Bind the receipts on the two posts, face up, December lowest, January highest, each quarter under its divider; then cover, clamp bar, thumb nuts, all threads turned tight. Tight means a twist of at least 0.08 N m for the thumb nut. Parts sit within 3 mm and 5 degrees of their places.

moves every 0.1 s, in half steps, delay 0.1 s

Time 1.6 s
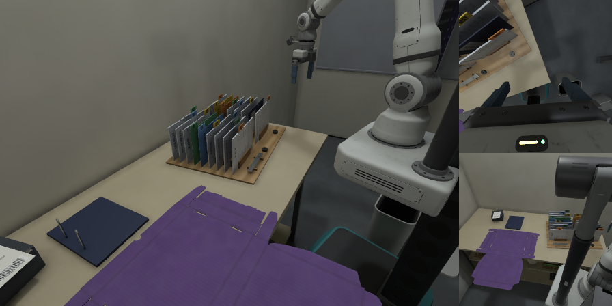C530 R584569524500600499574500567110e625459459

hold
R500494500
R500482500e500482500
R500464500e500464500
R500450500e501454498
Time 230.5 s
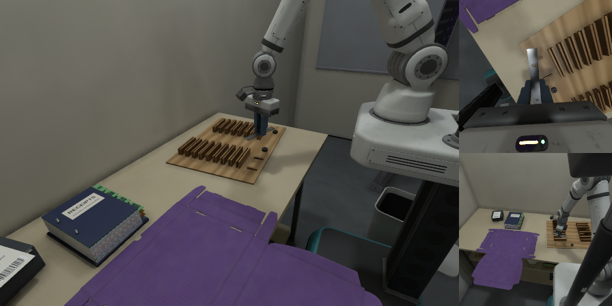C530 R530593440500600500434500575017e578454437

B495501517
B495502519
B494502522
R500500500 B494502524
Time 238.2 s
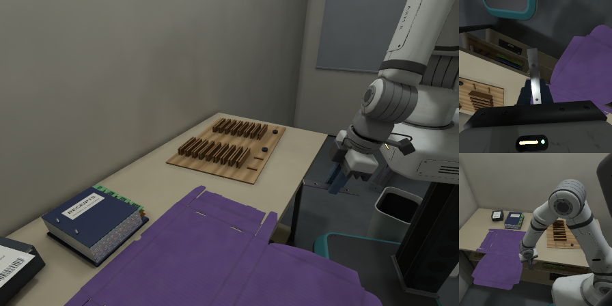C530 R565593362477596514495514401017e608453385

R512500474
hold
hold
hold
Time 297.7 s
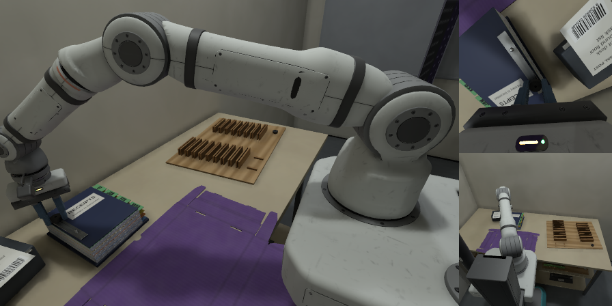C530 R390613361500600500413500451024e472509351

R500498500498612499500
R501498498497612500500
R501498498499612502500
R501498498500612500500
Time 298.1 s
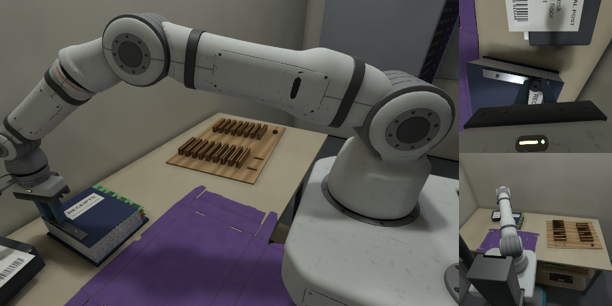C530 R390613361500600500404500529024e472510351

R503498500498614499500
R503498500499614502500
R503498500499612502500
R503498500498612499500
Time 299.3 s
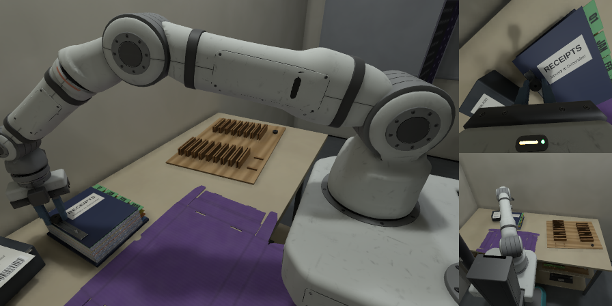C530 R390613361500600500591500541024e472510351

R500500500497612500500
R501500498499612502500
R501500498499612502500
R503500500499612502500
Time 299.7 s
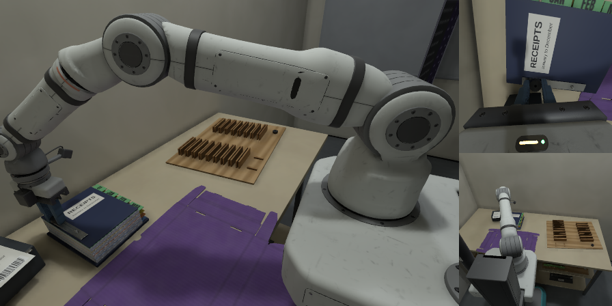C530 R390613361500600500593500463024e472510351

R503500500499614502500
R503500500500614500500
R503498500498610499500
R503498500498576499500
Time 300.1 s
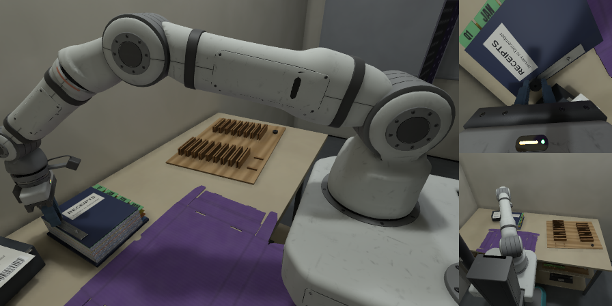C530 R390613361500600500537500407024e472510351

R503498500500534500500
hold
hold
R503498500500498500510
R503498500500498500509
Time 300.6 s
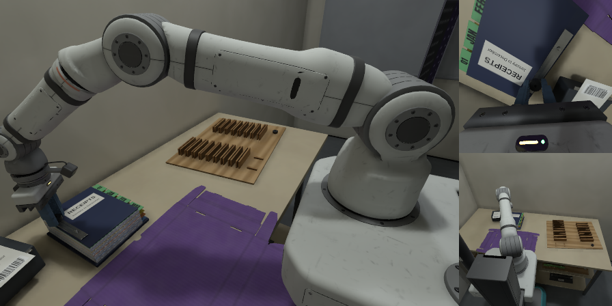C530 R390613361500600500513500401023e472510351

hold
hold
R500500500500496500500
R500500500500464500500
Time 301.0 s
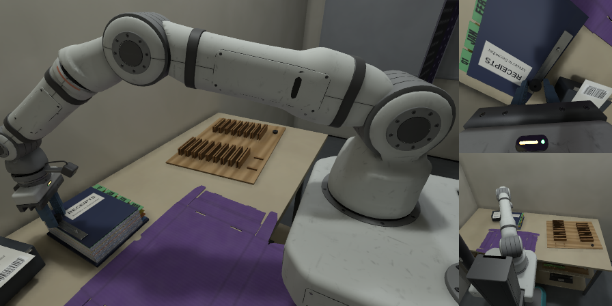C530 R390613361500600500514500401032e472509351

R500500500500422500500
R500500500500394500500
R501500498500388500500
R501498498501388498500
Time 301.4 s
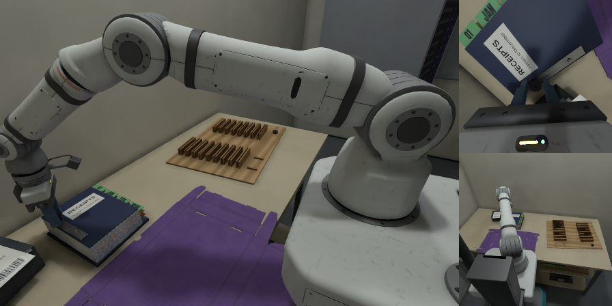C530 R390613361500600500556500417032e472510351

R500498500501388498500
R500500500500386500500
R500500500500386500500
R500500500502388501500
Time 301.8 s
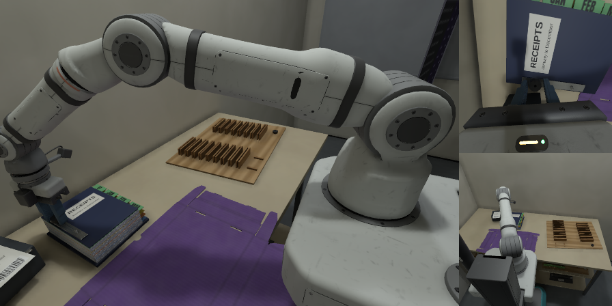C530 R390613361500600500599500484032e472510351

R500498500502388501500
R500500500500388500500
R500498500501386498500
R501500498501386498500
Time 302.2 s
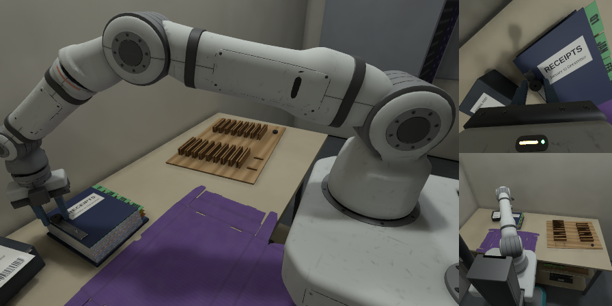C530 R390613361500600500580500560032e472509351

R501498498501388498500
R500500500500388500500
R500500500500388500500
R500500500502388501500
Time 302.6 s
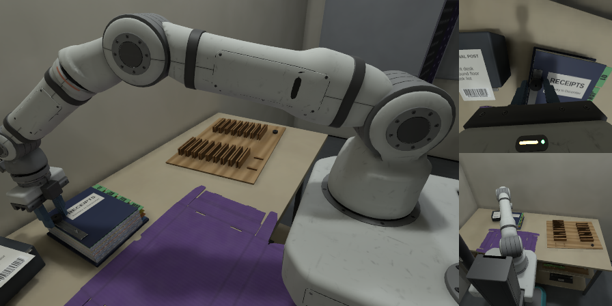C530 R390613361500600500512500599032e472510351

R500498500502388501500
R500498500503386500500
R502500501501386498500
R501500498501388498500
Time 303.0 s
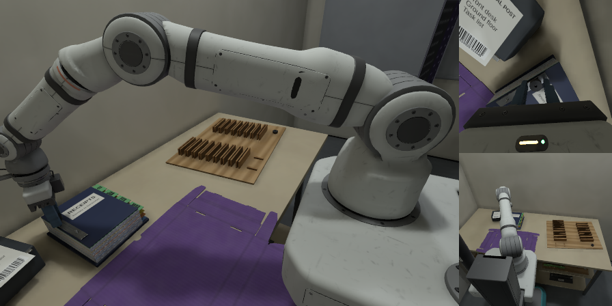C530 R390613361500600500436500577032e472510351

R500500500500388500500
R500498500500388500500
R502500501500388500500
R500500500502386501500
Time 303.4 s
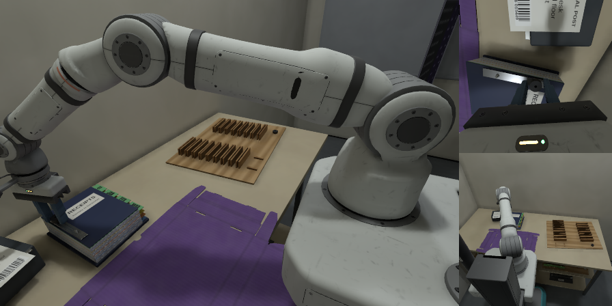C530 R390613361500600500400500507032e472510351

R500500500502386501500
R500498500502388501500
R500498500501390498500
R500498500501424498500
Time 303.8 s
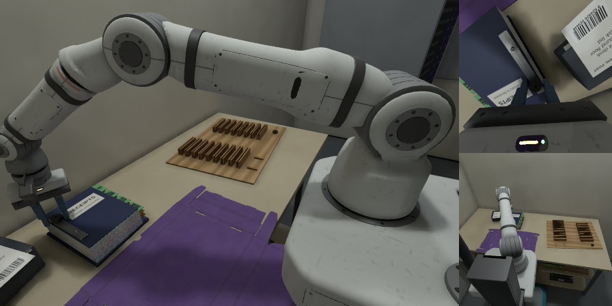C530 R390613361500600500426500433032e472509351

R501500498500466500500
hold
R500500500500500500488
hold
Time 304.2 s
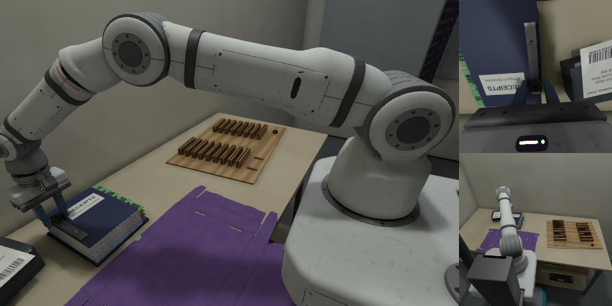C530 R390613361500600500453500412032e472510351

R500500500
hold
hold
hold
R501498498500504500495
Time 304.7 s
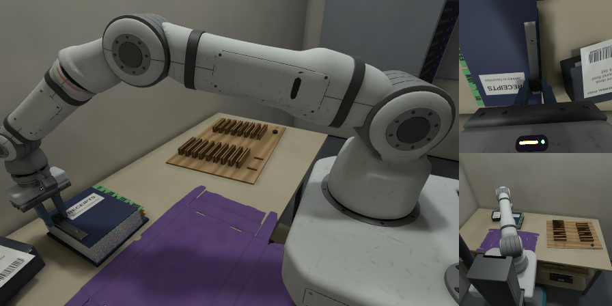C530 R390613361500600500453500412025e472510351

R501498498499536502500
R501498498499578502500
R501498498500606500500
R501498498498612499500
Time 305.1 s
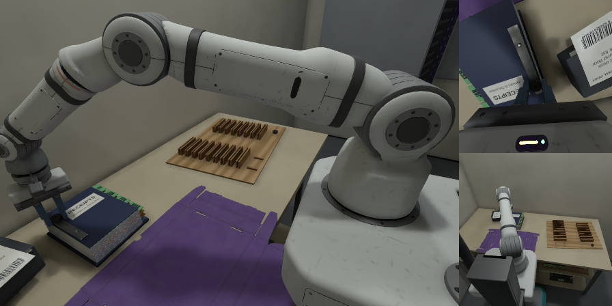C530 R390613361500600500425500434024e472509351

R501498498497612500500
R501498498499612502500
R501498498499614502500
R501498498497614500500
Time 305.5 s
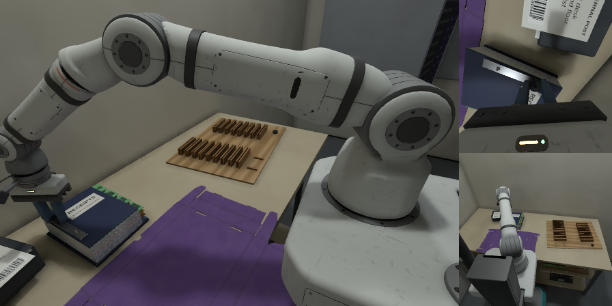C530 R390613361500600501400500509024e472510351

R501498498497612500500
R503498500498612499500
R503498500500612500500
R503498500500614500500
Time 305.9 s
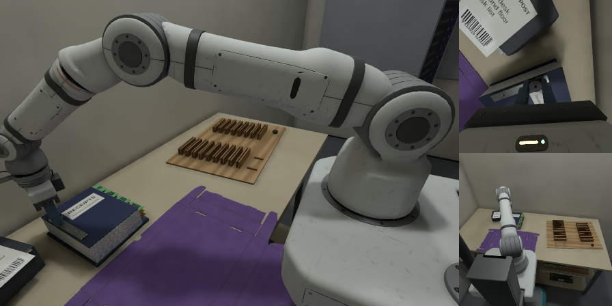C530 R390613361500600500438500578024e472510351

R503498500498614499500
R501498498497612500500
R501498498499612502500
R501498498499612502500
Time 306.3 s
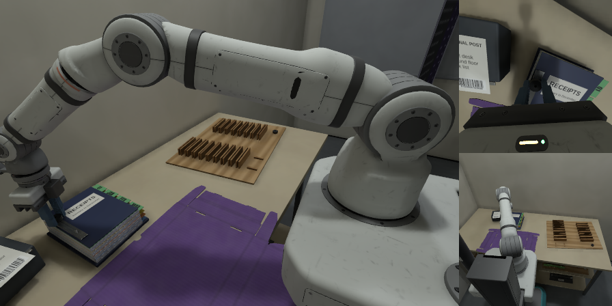C530 R390613361500600500513500599024e472510351

R501498498497612500500
R501498498497612500500
R501498498497614500500
R501498498497614500500
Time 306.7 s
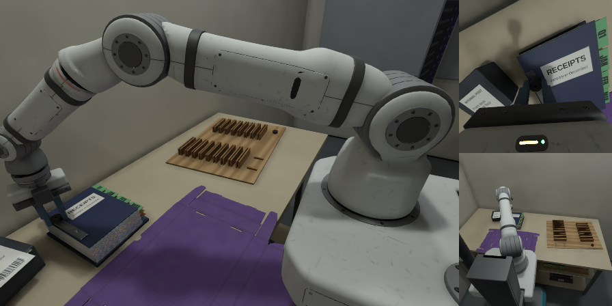C530 R390613361500600501581500559024e472510351

R501498498499612502500
R501498498499612502500
R501498498499612502500
R501498498499614502500
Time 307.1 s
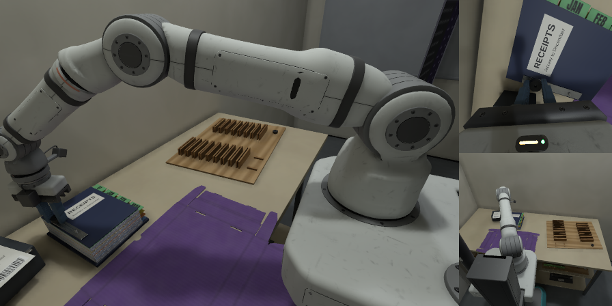C530 R390613361500600500598500483024e472510351

R501498498499614502500
R501498498499612502500
R501498498499612502500
R501498498499610502500
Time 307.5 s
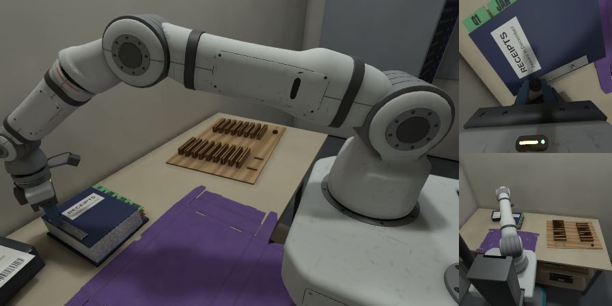C530 R390613361500600500556500417023e472510351

R501498498499578502500
hold
hold
R501498498500500500500
